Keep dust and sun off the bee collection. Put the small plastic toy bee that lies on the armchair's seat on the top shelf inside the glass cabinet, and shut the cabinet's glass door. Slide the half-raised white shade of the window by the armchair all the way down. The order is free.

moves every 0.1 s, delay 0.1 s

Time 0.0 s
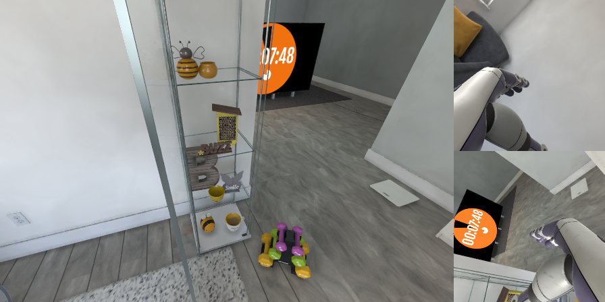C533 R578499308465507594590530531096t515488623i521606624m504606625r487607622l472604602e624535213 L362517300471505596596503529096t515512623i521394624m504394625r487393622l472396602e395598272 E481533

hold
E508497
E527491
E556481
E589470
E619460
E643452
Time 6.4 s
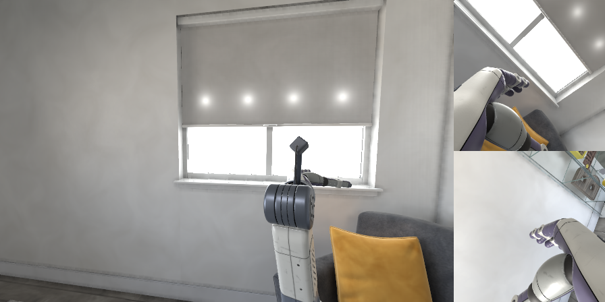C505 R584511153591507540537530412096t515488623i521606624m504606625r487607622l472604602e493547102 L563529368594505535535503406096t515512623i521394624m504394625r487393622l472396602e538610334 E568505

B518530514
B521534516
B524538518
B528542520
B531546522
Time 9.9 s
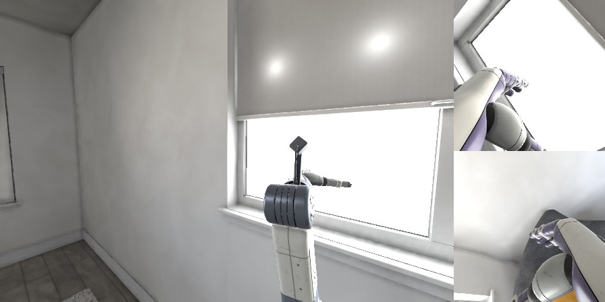C505 R584511153591507540536530412096t515488623i521606624m504606625r487607622l472604602e493547101 L563529368594505535534503406096t515512623i521394624m504394625r487393622l472396602e537610334 E568505

hold
hold
E496500
E479501
E449502
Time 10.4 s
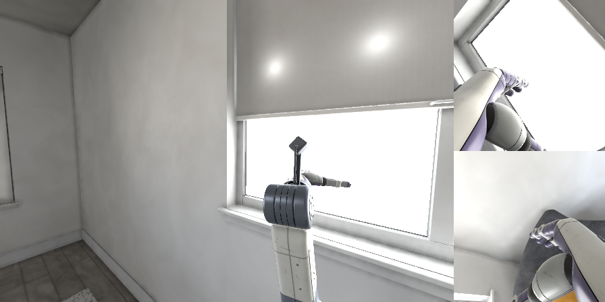C505 R586511154590507542538530413096t515488623i521606624m504606625r487607622l472604602e495547101 L561529369593505536536503407096t515512623i521394624m504394625r487393622l472396602e535610334 E567505

E413503
E382505
E363506
E358506
E368505
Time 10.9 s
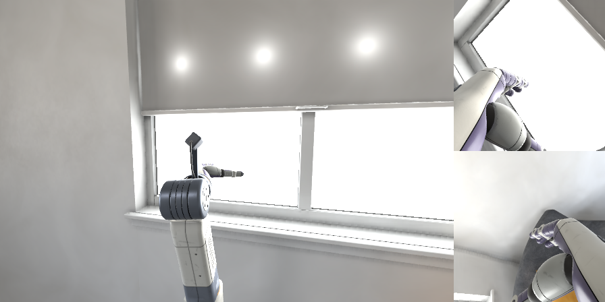C506 R610510204560507580575530441096t515488623i521606624m504606625r487607622l472604602e555546114 L487529381565505576576503435096t515512623i521394624m504394625r487393622l472396602e481610339 E538506

E392504
E428503
hold
hold
hold
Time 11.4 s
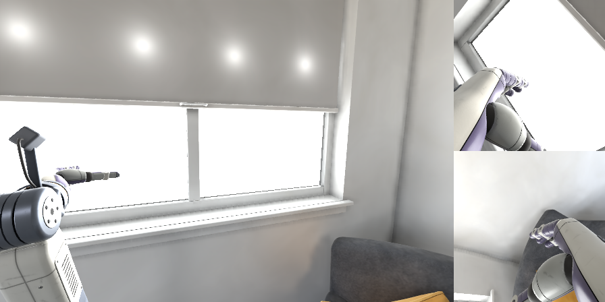C507 R608510255518507598593530480096t515488623i521606624m504606625r487607622l472604602e599546151 L419528360525505597597503475096t515512623i521394624m504394625r487393622l472396602e433609319 E512507

hold
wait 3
Lt507496502i501496498m500498500
Lt532476502i504488495m500488498r499495499l499499499
Lt553443489i508473484m501472491r496483493l495494496
Lt546417468i511466475m501465485r493474487l488489492
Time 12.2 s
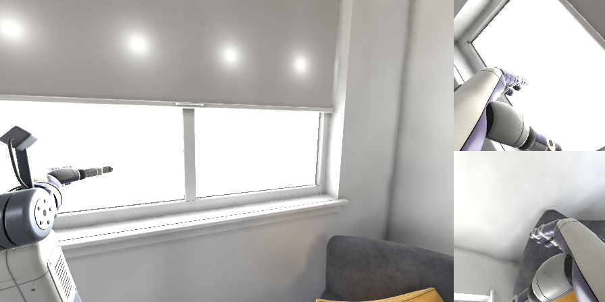C507 R608510257517507598593530481096t515488623i521606624m504606625r487607622l472604602e600546152 L418528359524505597597503476096t538498626i524388622m504385624r487390621l471396602e432609318 E511507

Lt521428463i509473475m502465476r492472481l484483484
Lt499456474m501478481r494478481l486485483
Lt494483490i502494492r497487486l490491488
Lt495494497m500497496r499494492l495495493
Lt498497499i500499498m500503504r500500499l498500499
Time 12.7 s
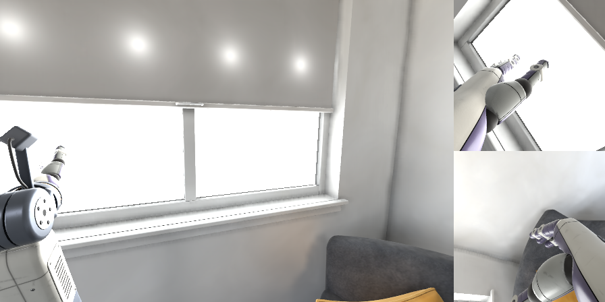C507 R608510257517507598593530481096t515488623i521606624m504606625r487607622l472604602e600546152 L418528359524505597597503476050t570415588i534357597m506344598r478354596l452378584e432609318 E511507

R501501509501498503500e513499510 L504497502499500502500t499498499i499509509m500513514r501510510l501508509
R502503521502496507500e526496521 L508493506498500506500m500514514
R505506536503492512500 L514488510497500510500i499506505m500513512r500507506l501506506
R507509548504490515500 L519486513497500513500i499505503m500520513r500505503l502506505
R506510554505489518500 L521484513497500514500i499505503m500508505r501506503l502507505
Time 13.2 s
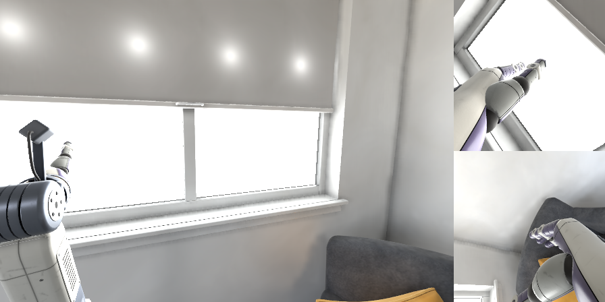C507 R609512268508505600590542490096t515488623i521606624m504606625r487607622l472604602e610544161 L422525362523511597596512476030t569412587i532370610m506364618r479370612l453387595e430606320 E511507

R505512554505489519500 L520483513496500514500i499506503m500511506r501506503l503512507
R505513554506490519500 L520482513496500514500i499507502m500507503r501507503l501505503
R505515554506490519500 L521482513496500514500i499508502r501507502l502507504
R504517554506490519500 L521483513497500514500i501493494m500503502r499492493l500501500
R503518553506490519500 L521483513497500514500t499499499i500504501m500508504r500502500l501503501
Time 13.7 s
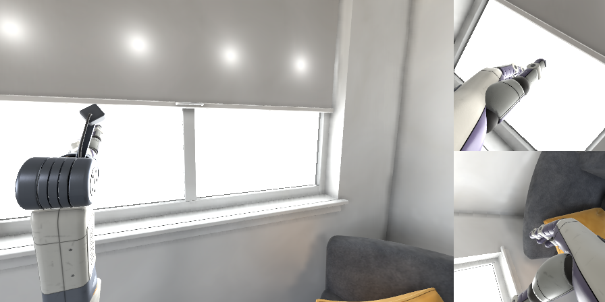C507 R611517291493497600575565508096t515488623i521606624m504606625r487607622l472604602e620541174 L431518367519520596592531475018t569412587i530382616m506376624r481382618l456398601e430599323 E511507

R502519551507490518500 L520484513497500513500i499511505m500511504r501509504l502505502
R500520549508490518500 L520483513496500513500t498498499i498513506m500509503l502506503
R500521547508490518500 L521483513496500514500t501501500i500499500m500493497r500501500l500501500e498478505
R499521545509490518500 L521483513496501514500l499498499
R499519540509490517500 L521484513496501514500
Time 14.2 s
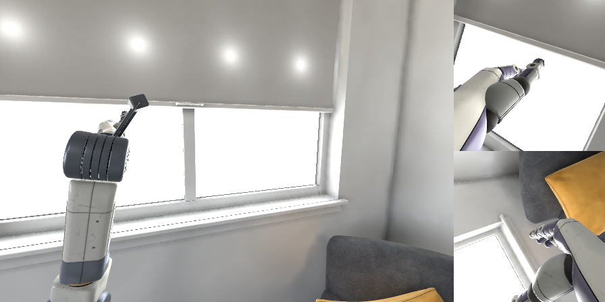C507 R612526314480481596550582527096t515488623i521606624m504606625r487607622l472604602e631547191 L441511373513530595583549473013t568411586i530386618m506381626r481385619l458403603e430589326 E511507

R497518536510490517500 L520483513497500514500i500499499
R499517531511491517500 L521483513497500514500
R499517528512491517500 L521483513497500514500
R500516523513492516500 L521483513496500513500
R501515520513492516500 L521483513496500514500
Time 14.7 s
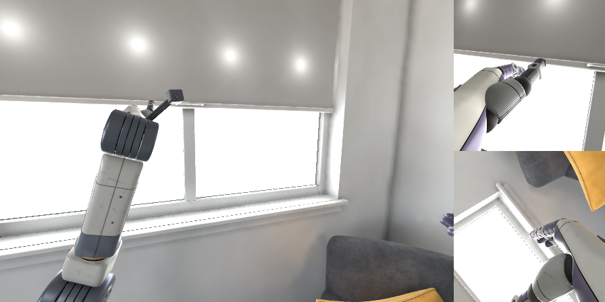C507 R611533330474458587521585547096t515488623i521606624m504606625r487607622l472604602e637559202 L450503379505537593570565470017t569412586i530384617m506376624r481383618l457401602e432579327 E511507

R501516515513492516500e504532512 L521483513496500514500
R503515512513493516500e502537511 L521484513497501514500
R502516509513493516500 L521484513497500513500
R502516507513493517500 L521483514497500514500
R500518504513492517500 L521484514496500514500
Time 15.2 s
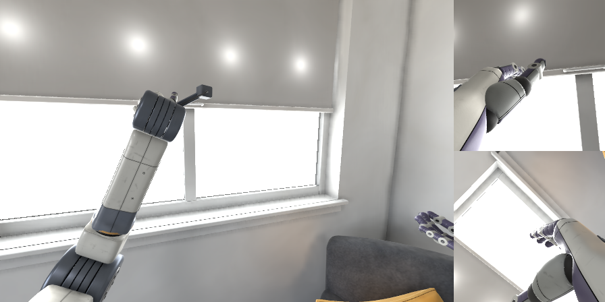C507 R612539335478434572493575566096t515488623i521606624m504606625r487607622l472604602e639575208 L460496386496543590554577466017t569412586i530384617m506376624r481383618l457401602e436569328 E511507

R500518502512493517500 L520484513496501514500
R498518499512493517500e500501498 L521484512496501513500
R497519498512492517500e499508502 L521483512497500514500
R496520496511492517500e498514503 L521484513497500514500
R496522496511492518500 L522483514497500514500
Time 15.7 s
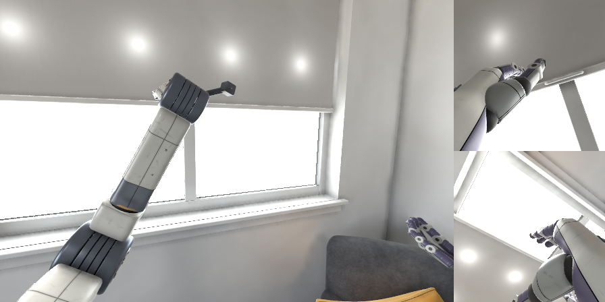C507 R612547335491417555466554577096t515488623i521606624m504606625r487607622l472604602e638583209 L469488392486547587535585461017t569412586i530384617m506376624r481383618l457401602e442559328 E511507

R496523494510492518500 L521484514497500514500
R496523493510492518500 L520484513497500513500
R497524492509492518500 L518487511497500512500
R498525491509493519500 L515489508498500509500
R499526490508494519500 L509493505499500506500
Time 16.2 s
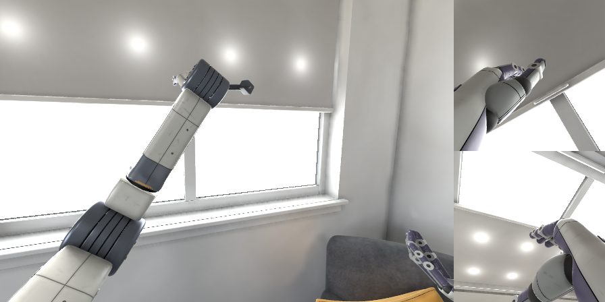C507 R611558331513409540442525577096t515488623i521606624m504606625r487607622l472604602e635598212 L479480398475547584516588456017t569412586i530384617m506376624r481383618l457401602e450546325 E511507

R500528489508495520500
R502530487507495520500 L500499501
R504533486507496520500
R505530486506497518500
R505525489505499515500
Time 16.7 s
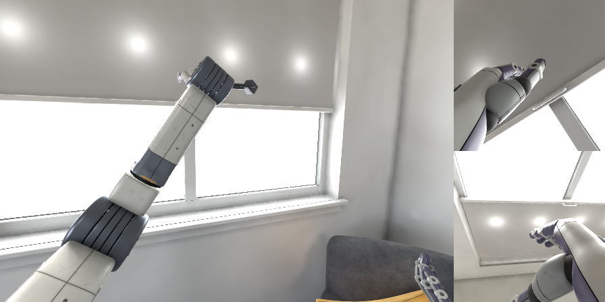C507 R613572325539413531433496574096t515488623i521606624m504606625r487607622l472604602e629611210 L480479398474547585514588455017t569412586i530384617m506376624r481383618l457401602e451545325 E511507

R504514493503499509500
R502507497501500504500
hold
hold
L496502515
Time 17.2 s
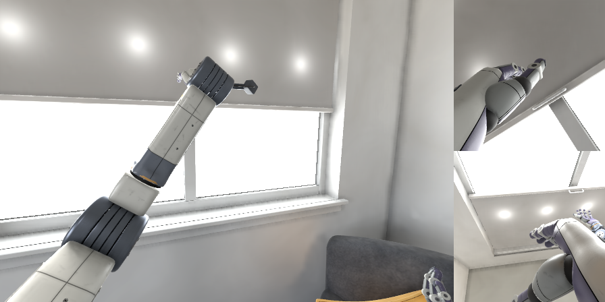C507 R614576323546416529433489573096t515488623i521606624m504606625r487607622l472604602e627614209 L480479398474547585514588456017t569412586i530384617m506376624r481383618l457401602e451545325 E511507

L491504530499501500500
L486506546e499493498
L484506551
L483507553
L485508550
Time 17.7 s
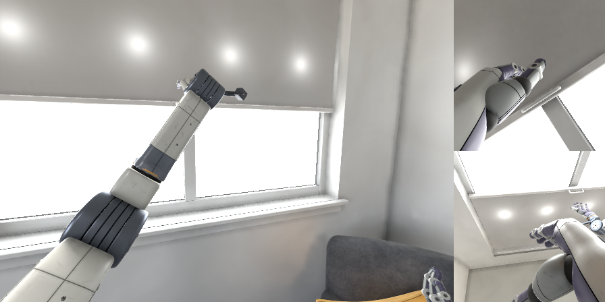C507 R614576323546416529433489573096t515488623i521606624m504606625r487607622l472604602e627614209 L474482417474548584514588454017t569412586i530384617m506376624r481383618l457401602e452542324 E511507

L490514538
L494519524
L497526511500500500500
L498531505499500500500
L499538501497500499500
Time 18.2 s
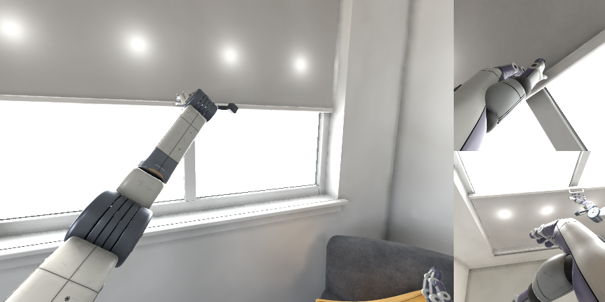C507 R614576323546416529433489573096t515488623i521606624m504606625r487607622l472604602e627614209 L471490428474548584513588454017t569412586i530384617m506376624r481383618l457401602e453543324 E511507

L500545499496500498500
L500556499494500498500i500504502r500503502e481541509
L501562499493500498500r500504502
L500566498492500498500i500505503
L500567498492500497500i499506503r500505502
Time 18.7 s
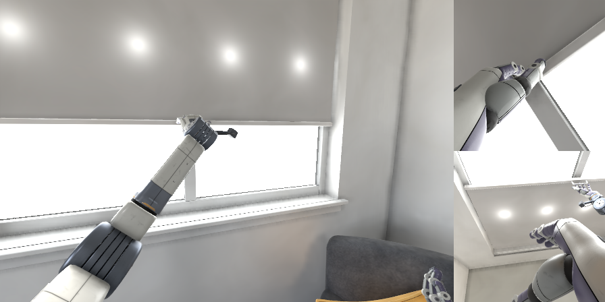C507 R614576323545416529433489573096t515488623i521606624m504606625r487607622l472604602e627614210 L471513427476554581515584448019t569412586i530381616m506376624r481381617l457401602e445560328 E511507

L501567498492500498500i499506503r500505502
L501566498492500498500i499507503
L501566498492500498500r500505502e487537496
L500567497492499497500r500505502
L501567497492499497500i499506503
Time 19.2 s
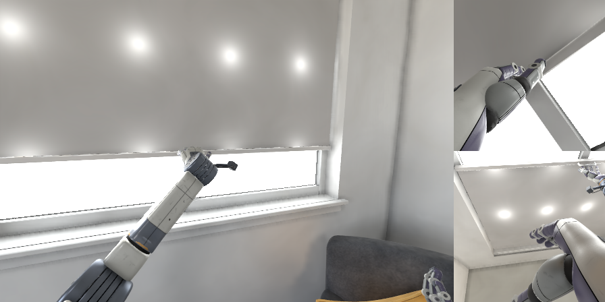C507 R614576323545416529433489573096t515488623i521606624m504606625r487607622l472604602e627614209 L472542426478563574517578439018t569412586i530383617m506376624r481383618l457401602e439580328 E511507

L501567497492499497500r500504502
L501565497492500498500i499506502
L501566497492500498500i499506502r500504502e492531490
L501566497492500498500e492529489
L501564496493499498500e494528489
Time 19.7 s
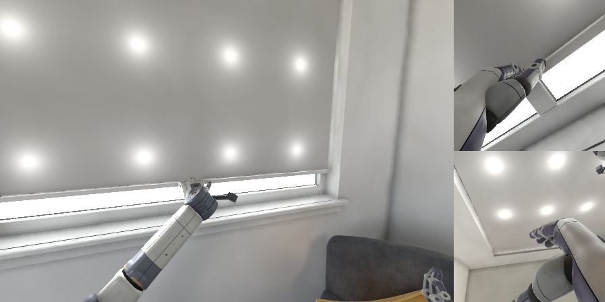C507 R614577323545416529433489573096t515488623i521606624m504606625r487607622l472604602e627614209 L472575424481573566520569430017t569412586i530384617m506376624r481384619l457401602e434598324 E511507

L501555497494499498500e496524490
L501544497495500498500
L501533497496500499500
L501528497497500499500
L501525498497499499500i499506503
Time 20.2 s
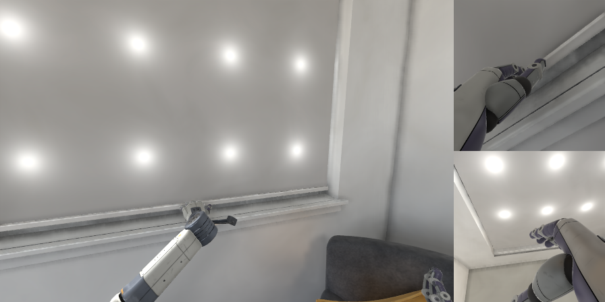C507 R614576323546416529433489573096t515488623i521606624m504606625r487607622l472604602e627614209 L472595423482578560522563425017t569412586i530384617m506376624r481384619l457401602e433606320 E511507

L501523498
L501516498i499507503
L500509498499500500500
hold
hold
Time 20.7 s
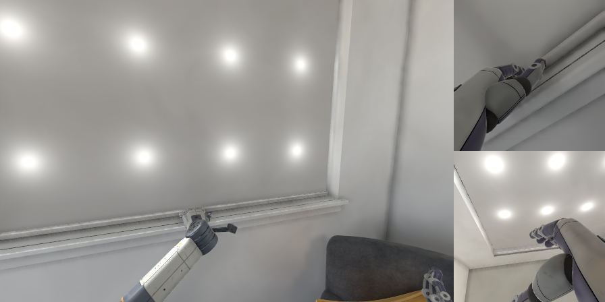C507 R614576323546416529433489573096t515488623i521606624m504606625r487607622l472604602e627614209 L472600423482579559522562425018t569412586i531382617m506376624r481382618l457401602e433609319 E511507

Li498509503
E492506
E470523
Li498510504r499506502 E437548
E403575
Lr499506503 E376596
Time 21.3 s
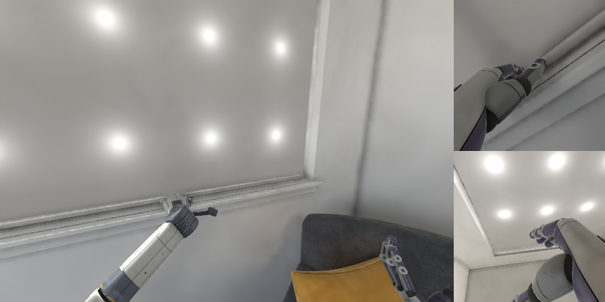C513 R600574338541416535423489563096t515488623i521606624m504606625r487607622l472604602e628612227 L445598417474579556532562428018t569412586i530382616m506376624r481382618l457401602e420606308 E503513

Li498511504 E362607
Li498511505r499507503 E363606
E379593
Li498512505 E409570
E446541
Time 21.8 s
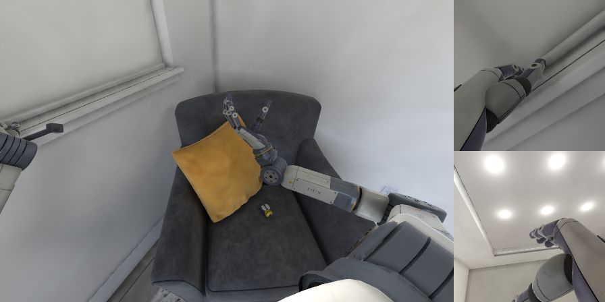C543 R508562378510416553401489501096t515488623i521606624m504606625r487607622l472604602e599599310 L338585343445579528570562464018t569412586i530383617m506376624r481383618l457401602e386594243 E465543

hold
Lr500507502
hold
Li498512504
Li498513505
Lr500507503
R500501500499500502500t500508501i500493501m500492500r500492500l500494503 L502501500500499499500
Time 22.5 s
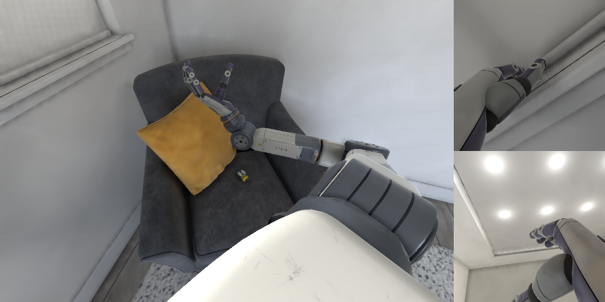C549 R488560379503416554401489488096t515488623i521606624m504606625r487607622l472604602e587597324 L324583321441578520574562474018t569412586i530383617m506376624r481384618l457401602e386592228 E457549

R501504499498500506500t500512501i500488501m500488500r500488500l500491505 L504490499
R502508498496500511500t500514501i500486501m500488500r500488500 L508480498501498500500
R504511498494500516500t500511500i500489500m500488500r500488500l501494503 L517474497
R505513498493500519500t500508501i500497500m500498500r500494500l501494502 L527476496i500500499r500498499
R505514498493501520500t500502500m500499500r500499500l500497501 L540483493i502491497r500494498e501502500
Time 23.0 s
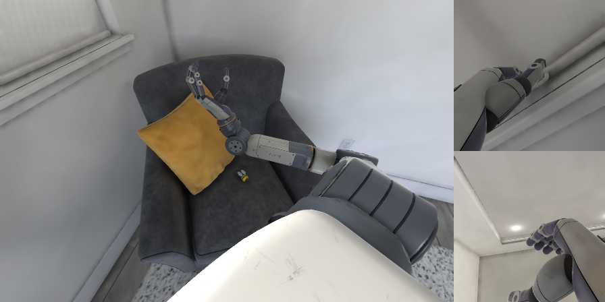C549 R489564379518422560405470489068t515506625i521588626m504590625r488589622l473592608e581607321 L329575320441578520574562476012t569412586i528395621m506376624r481389621l457401602e385590230 E457549

R504514498493501520500t500508500i500496500m500497500r500498500l500497501 L551490491i502490496e503507499
R504514498493501520500t501525497i500486500m500491499 L558493489499500499500i501493497e506509501
R505514498493501520500t500499500i500500499m500499500r500499500 L559494488e508510504
R506513498493501520500i500503500m500500501r500499500l499502499 L554496485500499498500e508509504
R505513498493500520500m500501500 L544501481e506511499
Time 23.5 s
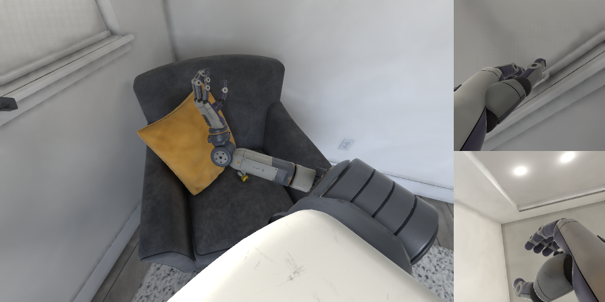C549 R492570378540437566418443495054t515516625i521584625m504586625r488588622l473587610e572617316 L352571315441578520575562476017t569412586i530384617m506376624r481384619l457401602e387594230 E457549

R505513498493500520500i500501500l499503499 L529506473502498497500e503513489
R505514498493501520500l500503499 L514512465503498496500
R505515498493501520500 L498518457504497495500
R505517498493501520500 L488523452505497495500
R505519498493501519500 L481525449505496495500
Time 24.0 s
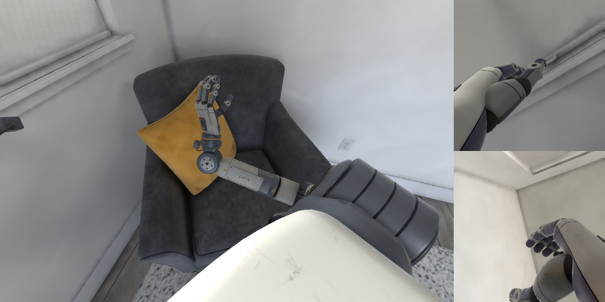C549 R495578378557460572441420503064t515507625i521586625m504586625r488587622l473587610e560626309 L361576300445581522579559481017t569412586i530384617m506376624r481384619l457401602e388601223 E457549

R506520498493501519500 L480526448505496495500e499516441
R507522499493501520500 L479526447505496495500e501513438
R507524499493500520500 L480526447506496496500e504510436
R506526499493501520500 L480526448506496495500e508508435
R506528499493501520500 L480526448506496495500e511503434
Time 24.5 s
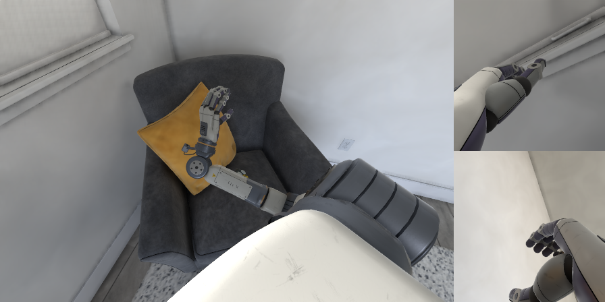C549 R499589377565488575469406513064t515507625i521587625m504586625r488587622l473587610e550631303 L351588276450582526584554491017t569412586i530384617m506376624r481384619l457401602e389608195 E457549

R507530499493501520500 L480525448506496495500e515498434
R508532499493500520500 L480526447506496496500e518494434
R508534499492501520500 L480525447506496496500
R507535498492501520500 L481524451505496496500
R507538499492501520500 L484520459504497496500
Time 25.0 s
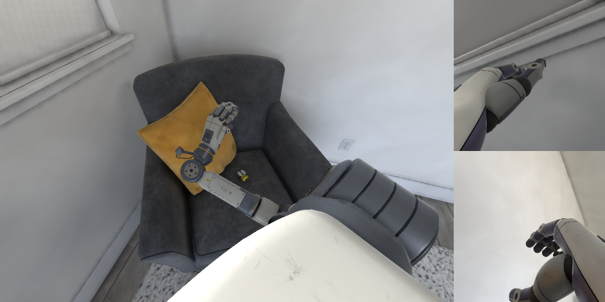C549 R502606377565521573504403525064t515507625i521587625m504586625r488587622l473587610e542635294 L341601250455583532588547502017t569412586i530384617m506376624r481384619l457401602e398606159 E457549

R508540499493501520500 L488515471503497497500
R509543500493501520500 L494508484
R509544499493501520500
R508546500493500520500
R508547500493500520500
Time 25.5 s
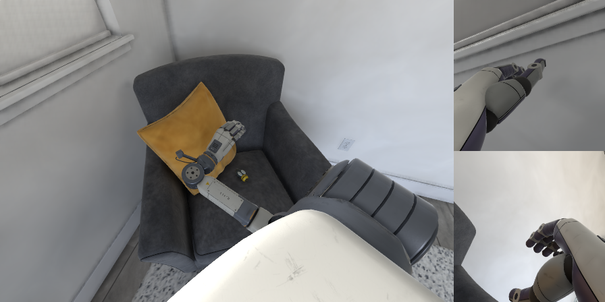C549 R506625376555546569532411534064t515507625i521587625m504586625r488587622l473587610e540637287 L338605242456583534589545506017t569412586i530384617m506376624r481384619l457401602e402605151 E457549

R509550499492500520500e507501492 L500500500
R509551499492501520500e511500496
R510552500493501520500e514499499
R509553500493501520500e515499500
R509552500493500520500e520497505
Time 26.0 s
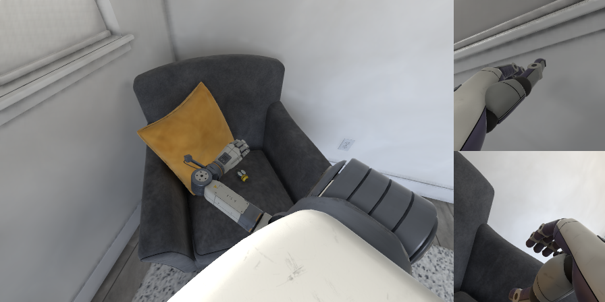C549 R509652376534570562560433543064t515507625i521587625m504586625r488587622l473587610e544638283 L338605242456583533589545506017t569412586i530384617m506376624r481384619l457401602e402605151 E457549

R510553499492500520500e520497504
R510553500492500520500e515498497
R510553499492501520500e510500491
R510553499492501520500
R509550499493500519500
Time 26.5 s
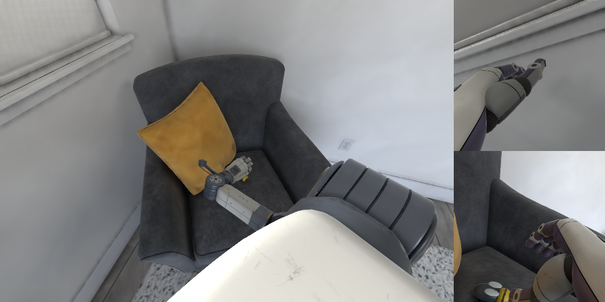C549 R512675376512583554576458549064t515507625i521587625m504586625r488587622l473587610e550637283 L338605242456583533589545506017t569412586i530384617m506376624r481384619l457401602e402605151 E457549

R508543500494500516500
R506530500496500512500
R503515500
R501505499
R500500500
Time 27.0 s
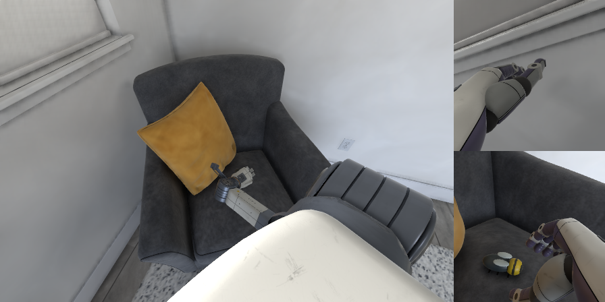C549 R515691375495588548583477551064t515507625i521587625m504586625r488587622l473587610e552637280 L338605242456583533589545506017t569412586i530384617m506376624r481384619l457401602e402605151 E457549

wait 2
R501506507
R503514516500501500500
R505522525
R505526529500502500500
R505526528
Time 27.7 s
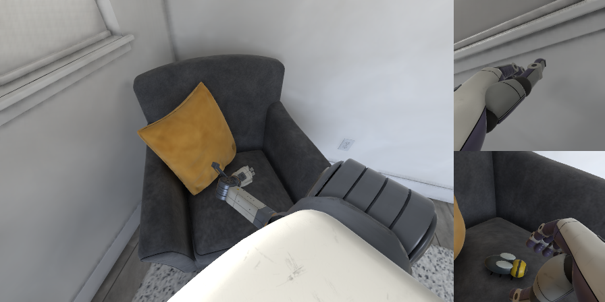C549 R516696382495588548583477550064t515507625i521587625m504586625r488587622l473587610e548637286 L338605242456583533589545506017t569412586i530384617m506376624r481384619l457401602e402605151 E457549

R504524524
R503521519500501500500
R501519515
R500518512
R499518511
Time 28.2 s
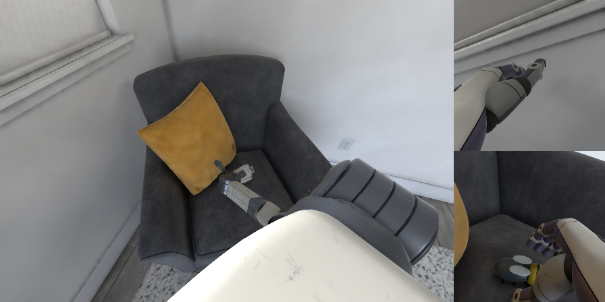C549 R517706391496588548584477549064t515507625i521587625m504586625r488587622l473587610e542635294 L338605242456583533589545506017t569412586i530384617m506376624r481384619l457401602e402605151 E457549

R499517510
R499516509
R500512506
R500506503
hold
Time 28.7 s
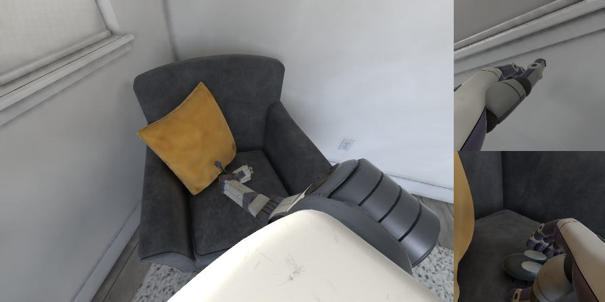C549 R517714396496588548584477549064t516507625i521587625m504586625r488587622l473587610e535633302 L338605242456583533589545506017t569412586i530384617m506376624r481384619l457401602e402605151 E457549

hold
R500501500t499500499
Rt498500499
Rt499504499i500495500m500495500r500495500l499499499
Rt499506500l499499499
Rt499506500i500495500m500495500r500495500l499500499
Rt499506500i500495500m500495500r500495500l499502499
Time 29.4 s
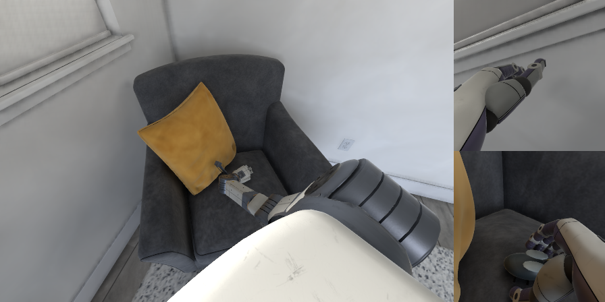C549 R517714396496588548584477549057t516510624i521583625m504582625r488583622l473584611e535633302 L338605242456583533589545506017t569412586i530384617m506376624r481384619l457401602e402605151 E457549

Ri500495500m500495500r500495500l499503498
Rt500504500i500495500m500495500r500495500l499503498
Rt500504500i500495500m500495500r500495500l499508498
Ri500495500m500496500r500495500
Rt500503500i500495500m500496500r500495500
